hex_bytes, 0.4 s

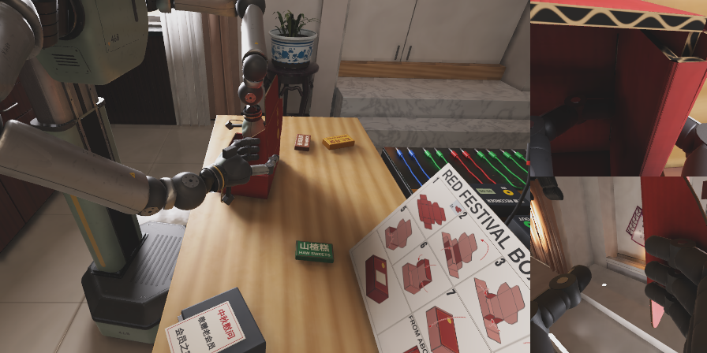R 6 405 661, 66 7 75, -75 2 66, 46, tips 0 -33 145, 23 30 146, 0 30 146, -23 30 147. L -16 576 946, 9 99 9, 18 -10 98, 5, tips 0 13 127, 23 -103 128, 0 -9 128, -23 -100 131. Base. Camera 586, 1 58 81, 100 -3 0

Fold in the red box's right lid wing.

7FE90C8DB543839842BC980088A7E78007A37E78007A87E68007A67F9800800800800800800FFF800800800800800800800800800800800800800800800
